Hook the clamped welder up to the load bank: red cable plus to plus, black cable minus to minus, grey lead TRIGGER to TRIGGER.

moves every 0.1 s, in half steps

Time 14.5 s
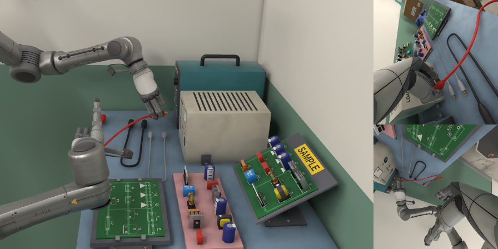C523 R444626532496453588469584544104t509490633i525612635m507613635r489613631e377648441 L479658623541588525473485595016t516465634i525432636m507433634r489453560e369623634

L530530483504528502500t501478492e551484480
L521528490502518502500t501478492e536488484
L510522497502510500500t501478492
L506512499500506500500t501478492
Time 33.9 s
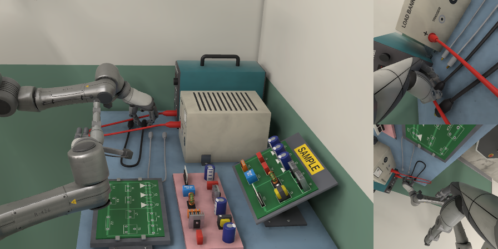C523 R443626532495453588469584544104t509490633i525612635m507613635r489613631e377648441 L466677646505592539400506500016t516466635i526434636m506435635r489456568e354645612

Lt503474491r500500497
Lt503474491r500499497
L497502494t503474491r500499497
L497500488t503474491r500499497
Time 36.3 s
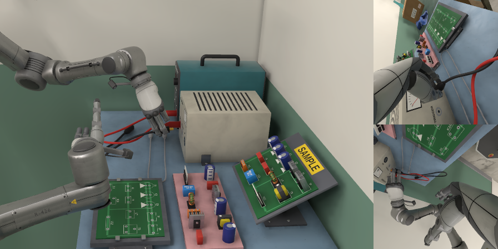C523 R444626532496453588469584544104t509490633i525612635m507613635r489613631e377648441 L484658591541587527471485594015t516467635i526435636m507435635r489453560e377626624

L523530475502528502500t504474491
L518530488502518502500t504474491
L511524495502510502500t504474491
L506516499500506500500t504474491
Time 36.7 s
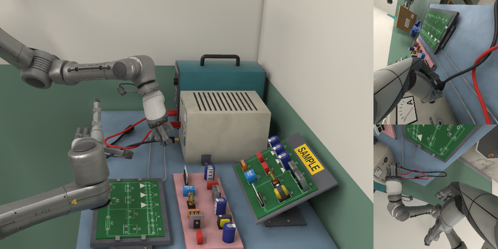C523 R444626532496453588469584544104t509490633i525612635m507613635r489613631e377648441 L488665587543588522487483598015t516467635i526435636m507435635r489453560e382624622

hold
hold
hold
L504498500500498504500
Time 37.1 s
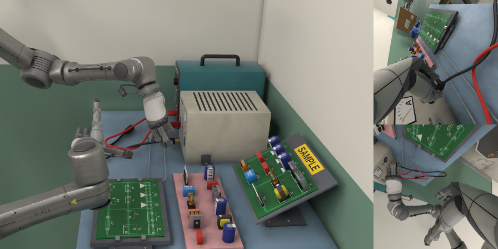C523 R443626532496453588469584544104t509490633i525612635m507613635r489613631e377648441 L489665588543588521487483598015t516467635i526435636m507435635r489453560e383624622

L510498499499496506500
L516496500499494508500
L516496500499494508500
L516496500499496506500
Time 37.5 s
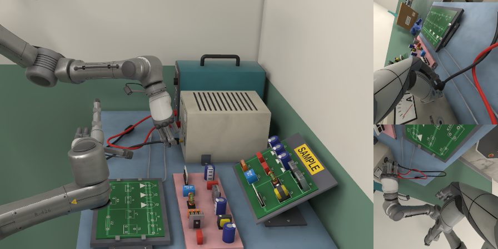C523 R444626532496453588469584544104t509490633i525612635m507613635r489613631e377648441 L492665588537590522485483597015t516467635i526435636m507435635r489453560e387621620

L514498500
L512496499
L508498501t504476492i497512496m500509496
Lt505474491i497513496m500510496
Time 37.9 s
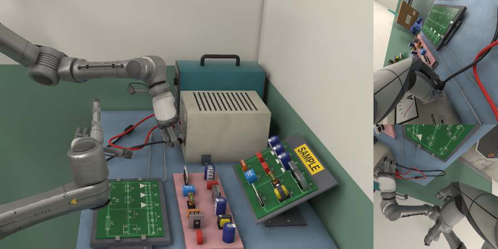C523 R443626532495453588469584544104t509490633i525612635m507613635r489613631e377648441 L494665588537591522485483597015t516467635i526435636m507435635r489453560e390620619

hold
hold
L508498499t507460481i496520491m498517491r500500501
L514496500t510446466i494529485m498526485
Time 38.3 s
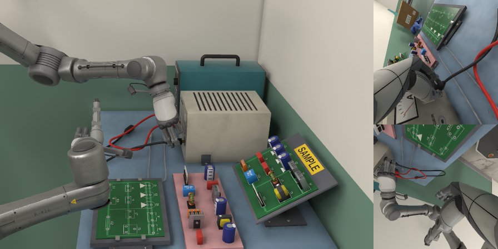C523 R443626532495453588469584544104t509490633i525612635m507613635r489613631e377648441 L495665588537590522484483597014t516466635i526435636m507436635r489453561e390619618

L518496500t510444464i494530485m498526485
L518496502t510445464i494531485m499526485
L520498502t510445465r500500499
L522498501t509446465
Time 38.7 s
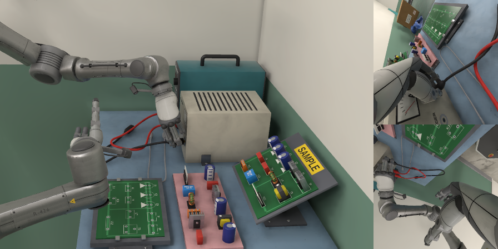C523 R443626532495453588469584544104t509490633i525612635m507613635r489613631e377648441 L496665589536591522484483597014t516465634i527434636m507435635r489453561e392618617

L522498501t509446465
Lt509446465
Lt509446465
Lt509446465
L514498500t509446465
L506498499500500498500t509446465
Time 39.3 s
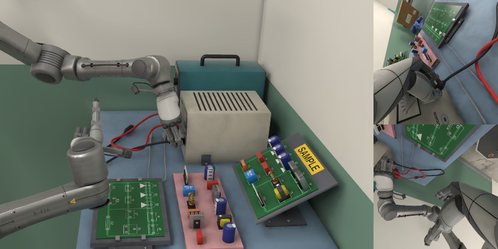C523 R443626532495453588469584544104t509490633i525612635m507613635r489613631e377648441 L497665589536591522485483597014t516465634i527434636m507435635r489453560e393618617

L498498498500500500500t506456477i495524489m499521489
L496498498t502484495i498509497m500508497
Lt500500499i500499500m502500500
Lt500500499m504499500
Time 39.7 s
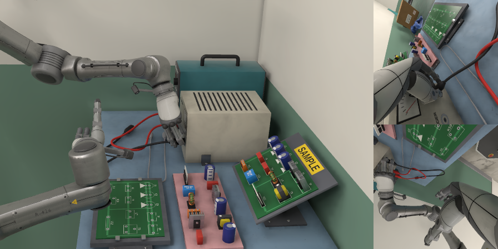C523 R444626532496453588469584544104t509490633i525612635m507613635r489613631e377648441 L496665589536591522485483597015t516466635i527434636m504436635r489453560e393618618

Lt500499500i500499500m501498500
Lt500499500i500499500m501498500
Lt500501500i500497500m501496500
L498494498t499504499i500494499m500493500r500501503
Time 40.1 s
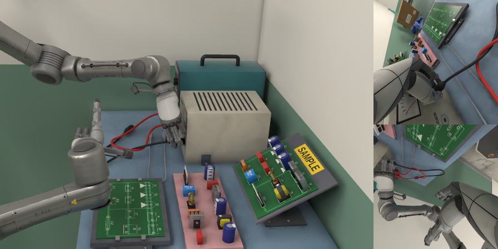C523 R444626532496453588469584544104t509490633i525612635m507613635r489613631e377648441 L496665589536591522485483597020t515469635i527432636m507433635r489453560e392618618

L496486498t499506499i499493499m500492500r500501506
L490476499500498500500t499504500i499496500m500495501r500501506
L481470506498494500500t500501500m500499500r500501506
L470464519496484498500t500498500i500501500m500501500r500501505
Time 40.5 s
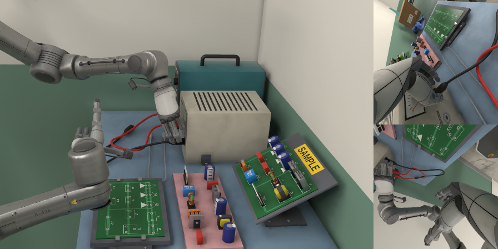C523 R444626532496453588469584544104t509490633i525612635m507613635r489613631e377648441 L494660589535591522482484597032t515474634i526426636m507426635r489455568e391618619

L458464535496474498500m500501500r500501504
L445476554495466495500
L440490569493458493500e420540529
L432508583491450493500
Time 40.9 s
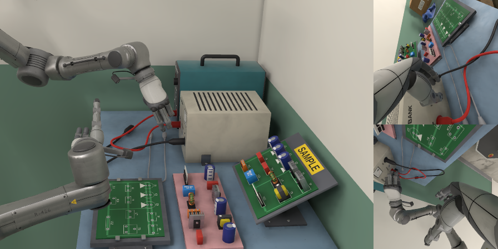C523 R443626532495453588469584544104t509490633i525612635m507613635r489613631e377648441 L483656602532591527456489589029t515472634i526427636m507426635r489456571e377624627

L430518586491446493500
L430526586491446493500
L432528585493448493500
L430530586493446493500e413544486
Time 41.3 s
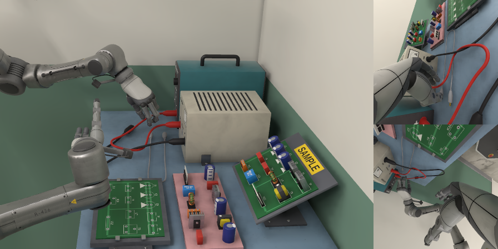C523 R443626532495453588469584544104t509490633i525612635m507613635r489613631e377648441 L469662620526591532426498567029t515472634i526427635m507426635r489456571e357633630

L430528586493446493500e420542477
L439522575493454493500e435534474
L451514561495462495500
L465510542496472498500
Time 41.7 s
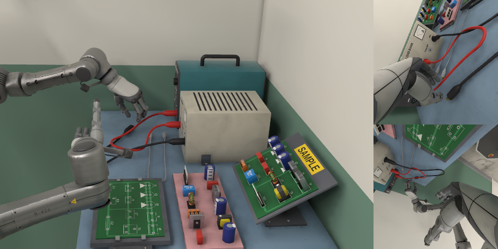C523 R443626532495453588469584544104t509490633i525612635m507613635r489613631e377648441 L457666635519592533409505540029t515472634i526427635m507427635r489456571e342640626

L477506527498482498500
L486502513
L494498503502496500500
L498498498
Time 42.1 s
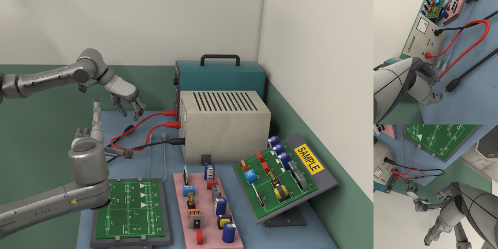C523 R443626532495453588469584544104t509490633i525612635m507613635r489613631e377648441 L455667638518592534406505535029t515472634i526427635m507427635r489456571e339641624

hold
L498498496
L495504489
L494512483500502500500
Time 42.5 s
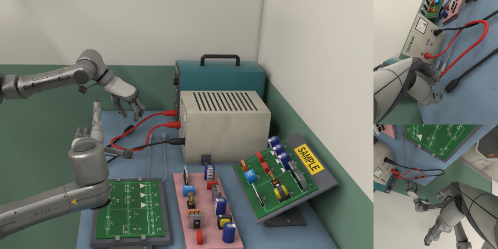C523 R444626532496453588469584544104t509490633i525612635m507613635r489613631e377648441 L454668637518592534406505535029t515472634i526427635m507427635r489456571e339642624

L491524477
L491534477
L492536483
L497532492i500502500m500501500
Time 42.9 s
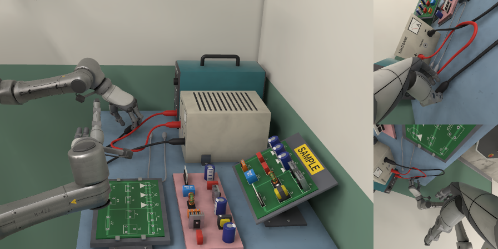C523 R443626532496453588469584544104t509490633i525612635m507613635r489613631e377648441 L453674633518592534407505535029t515472634i526427635m507427635r489456571e337644620

L498526498t501496500i500505500m500505500
L498516498i500505500
L498506498i500506500m500505500
Lt500497500i500506500m500505500
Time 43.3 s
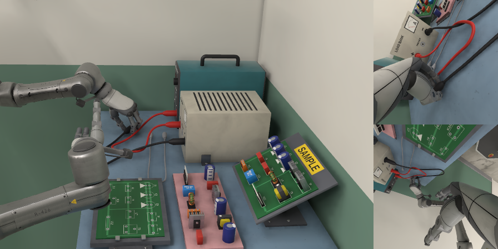C523 R443626532496453588469584544104t509490633i525612635m507613635r489613631e377648441 L453677633518592534407505536020t515468634i526432636m507432635r489456571e336645619

L496502500i500506500m500505500
L496502500t500501500i500502499m500505500
Lt501492498i499507498m500504498
Lt502483495i498511496m500508496r500500497
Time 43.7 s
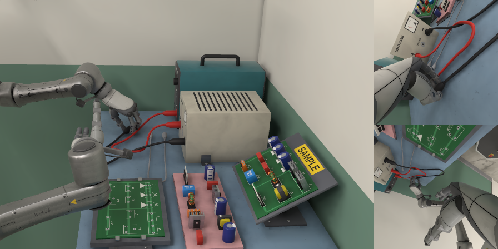C523 R444626532496453588469584544104t509490633i525612635m507613635r489613631e377648441 L454677633518592534407505536017t515468634i526435636m507435635r489456571e336645619

Lt502475492i498514495m500511494
Lt502477492m499511495r500500497
Lt502477493i498513496r500500497
Lt502477493m499510496r500500497
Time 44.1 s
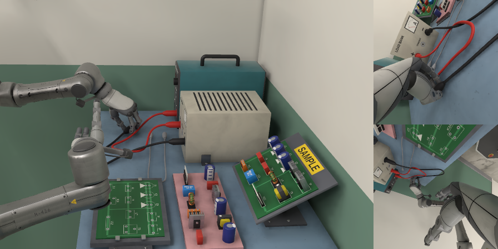C523 R443626532496453588469584544104t509490633i525612635m507613635r489613631e377648441 L453677633518592534407505536016t516467634i526436636m506435635r489456566e336645619

Lt502477493r500499497
L496500500t502477492m500511495r500499497
L498492500t502476492i497514495r500499497
L500478502500504502500t502476492r500499497
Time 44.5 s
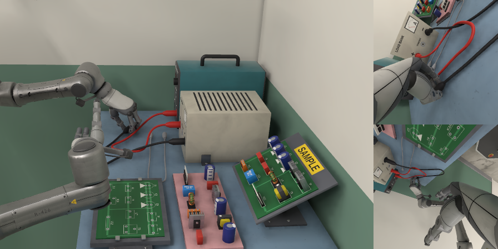C523 R444626532496453588469584544104t509490633i525612635m507613635r489613631e377648441 L453677633518592534407505536015t516467634i526436636m507435635r489455562e336645619

L503458506504510502500t502478493i497513496m499510496
L507444513508518503500t502483495i498510497m499508497r500499498
L514436522509526505500t502483495
L520434535513534508500t502480494i498512496m500509496e536442575
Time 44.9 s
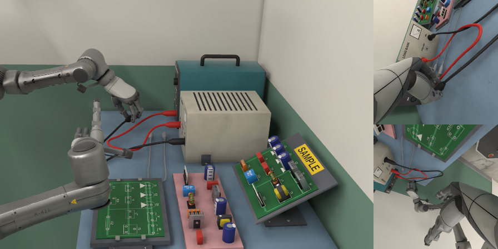C523 R443626532496453588469584544104t509490633i525612635m507613635r489613631e377648441 L456666637520591536413500549016t516467634i526435636m506435635r489454560e339639629

L529438548517544508500t502478493i497513496m500510496e543428582
L534450556519550510500t502476492i497514495m499512495
L537462563519552510500t502476492
L539474565519550510500t502476492m499511495
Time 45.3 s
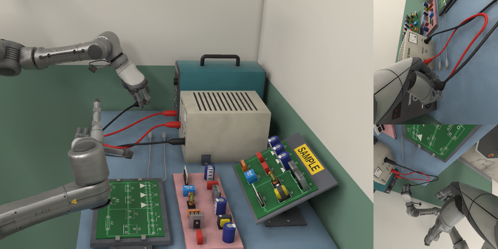C523 R444626533496453588469584544104t509490633i525612635m507613635r489613631e377648441 L464657650528587540436485575015t516467634i526436636m506436635r489454560e348622645

L537488561519548508500t502476492
L535500559517546508500t502476492
L534510554517544508500t502476492
L532518550517540508500t502476492
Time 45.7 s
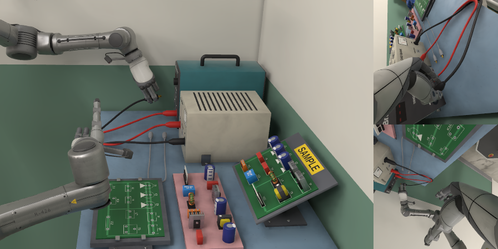C523 R444626532496453588469584544104t509490633i525612635m507613635r489613631e377648441 L472658662536584541464472589015t516467634i526436636m506436635r489454560e361610650

L532530540515536506500t502476492
L529534530511530505500t502476492
L522534517510520503500t502476492
L515528508508512503500t502476492
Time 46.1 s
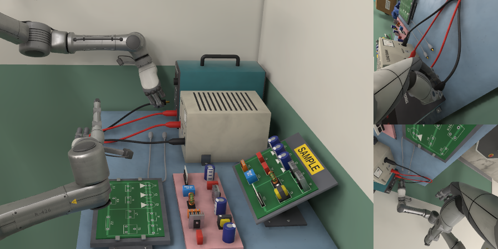C523 R444626532496453588469584544104t509490633i525612635m507613635r489613631e377648441 L478666668541582540482464592015t516467634i526436636m506436635r489454560e373606647

L508520501t502476492
L504508498502502500500t502476492
Lt501481494i498511496m500508496
Lt501483495m500507497
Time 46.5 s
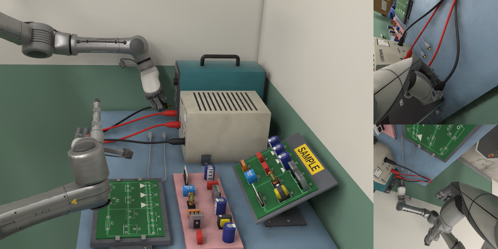C523 R443626532496453588469584544104t509490633i525612635m507613635r489613631e377648441 L479668668541582540484463592016t516467634i526435636m506436635r489454560e376606645

Lt501483495
Lt501483495
L500498498500502502500t501482495
L504498498500502504500t501482495
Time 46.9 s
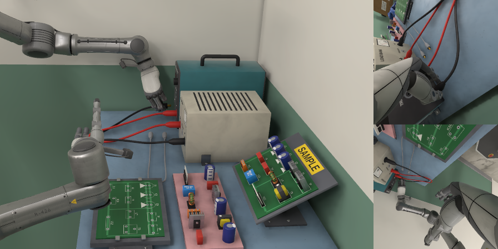C523 R443626532496453588469584544104t509490633i525612635m507613635r489613631e377648441 L480668668541582540485463592016t516467634i525435636m506436635r489454560e376606645

L510496497499502508500t501480494m500509496
L512496497499502510500t501482495m500508497
L514494498499502508500t501480494m500509496
L512494499t500482495i499510497m499508497
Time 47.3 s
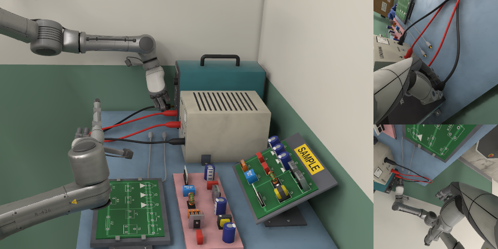C523 R444626532496453588469584544104t509490633i525612635m507613635r489613631e377648441 L483668668536585539488463592016t516467634i526435636m507436635r489454560e384602641

L510494499t500482495
L508496499t501480494i498511496m499509496
L510496499t501478493i497513495m500510495
Lt501476492i497514495m500512495
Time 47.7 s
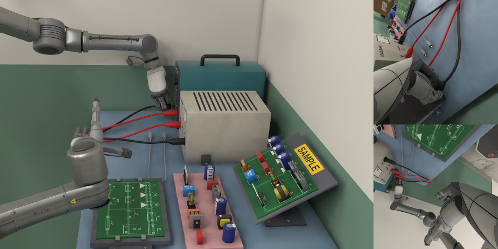C523 R443626532495453588469584544104t509490633i525612635m507613635r489613631e377648441 L483668669536585539489463592015t516467634i526436636m507435635r489454560e387601639

Lt501476492m499511495
Lt501476492
Lt501476492
L506496497t501476492
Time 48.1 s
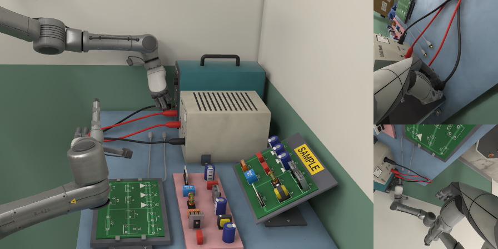C523 R443626532495453588469584544104t509490633i525612635m507613635r489613631e377648441 L483668669536585539489463592015t516467634i527436636m507436635r489454560e388601639

L504496496t501476492
L500496498t501476492
L496498498500498498500t501476492
L493496495500494496500t501476492
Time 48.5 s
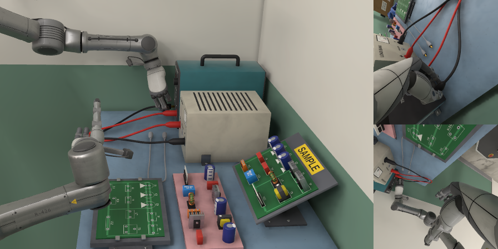C523 R444626532496453588469584544104t509490633i525612635m507613635r489613631e377648441 L483668669536585539488463592015t516467634i526436636m507436635r489454560e386601640

L493496495500494496500t501476492
L493496495500496496500t501478492i497513495
Lt501482494i498511496m500508496
L494496497t500483495i498510497m500508497
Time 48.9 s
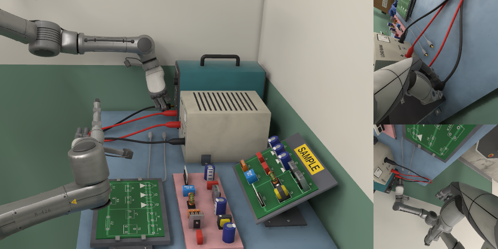C523 R444626532496453588469584544104t509490633i525612635m507613635r489613631e377648441 L482668668536584540484463592016t516467634i526436636m507436635r489454560e382603642

Lt500483495
Lt500482495
Lt500483495
Lt500483495
Lt500483495
L496494498t500482494
Lt500482495
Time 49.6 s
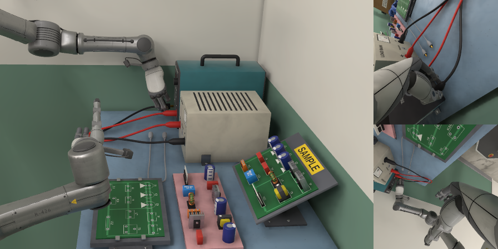C523 R444626532496453588469584544104t509490633i525612635m507613635r489613631e377648441 L482668668536584540484463592016t516467634i526435636m507436636r489454560e382603642

Lt500483495
Lt500483495
Lt500483495
L498496498502502500500t500483495
L500496498500504502500t500483495
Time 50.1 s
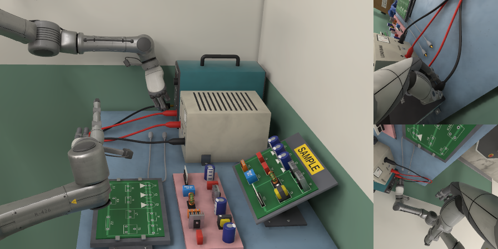C523 R443626532496453588469584544104t509490633i525612635m507613635r489613631e377648441 L482668668537584540485462591016t516467634i526435636m507436636r489454560e382603642

L502496498500506502500t500483495
L506496499t500483495
L508496499t500483495
L508496497t500481494i498511496m499509496
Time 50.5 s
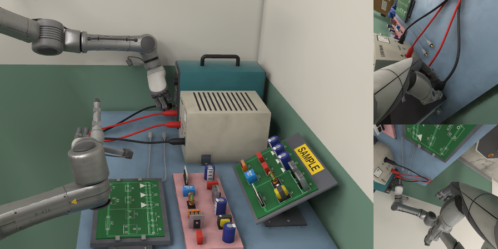C523 R444626532496453588469584544104t509490633i525612635m507613635r489613631e377648441 L484668669537584539487463592016t516467634i526435636m507436636r489454560e385602640

L504496498t500483495m499508496
L502496498t500480494i498512496m499509496
Lt501478493m500510495
Lt501476492i498513496m500511495
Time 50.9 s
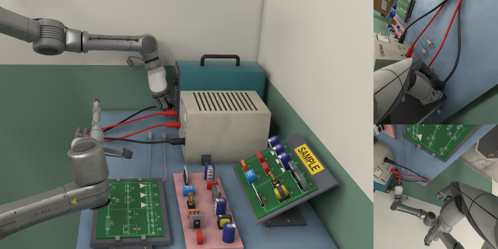C523 R443626532495453588469584544104t509490633i525612635m507613635r489613631e377648441 L484668669537584539487463592015t516467634i526435636m507436635r489454560e387601640

Lt501473490i497515494m500512494
L504496498t504458480i495523490m499520489r500500501
L510496499t507446467i493530485m498526484
L514496498t508446467m496526484
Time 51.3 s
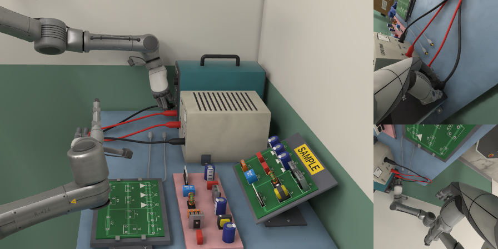C523 R443626532495453588469584544104t509490633i525612635m507613635r489613631e377648441 L485668669537584539487463592014t516466634i526436636m509436635r489454561e388600639

L514496498t508446467i494531485m495527484
L516496498t508447467r500500499
L518498498t508447467
L516496498t508447467i492532484m497528483
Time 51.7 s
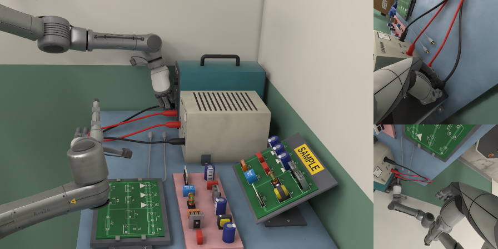C523 R443626532495453588469584544104t509490633i525612635m507613635r489613631e377648441 L487668669536585539487463592013t516465634i527435636m508436635r489454560e392598636

Lt508447467m497527484
Lt508447467
Lt508447467
Lt508447467
L506498499t508447467
L498498498500500500500t507453474i493528487m498524487
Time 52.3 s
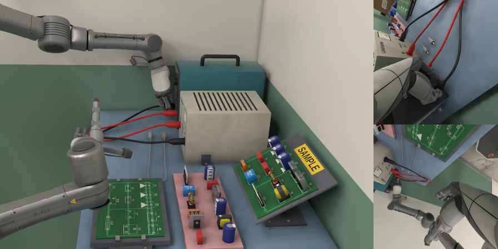C523 R443626532495453588469584544104t509490633i525612635m507613635r489613631e377648441 L487668669536585539487463592013t516465634i527435636m507436635r489454560e393598636

L496498498t502478492i497512496m499511495
L496498498t500500499i501500500m501500500
L496498498t500501500i501499500m500499500
Li500499500
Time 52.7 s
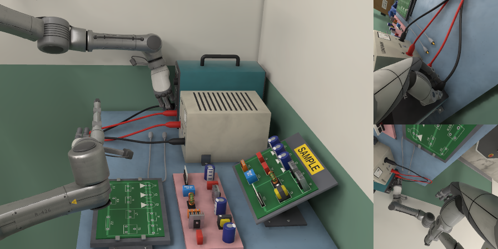C523 R444626532496453588469584544104t509490633i525612635m507613635r489613631e377648441 L487668669536585539487463592018t516468634i528434637m508435635r489454560e391599637

Lt500499500i500499500m500499500
L498496498t500500499i500498500m500498500
L498492496t499503500i499494499m500494500r500501502
L497488494t499507500i498491499m500490500r500501506
L491476491t499505501i498494499m500493500r500501506
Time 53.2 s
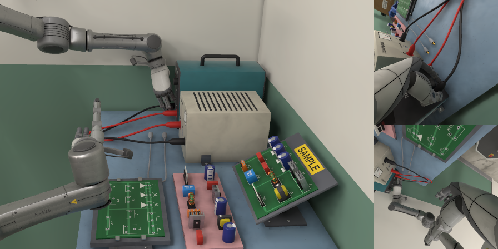C523 R444626532496453588469584544104t509490633i525612635m507613635r489613631e377648441 L487667669536585539487463592027t515471634i527428636m507428635r489455563e391599638

L485466488t500502501i499498500m500498500r500501506
L478450481t500499500i500501500r500501505
L471436474r500501504
L467434470
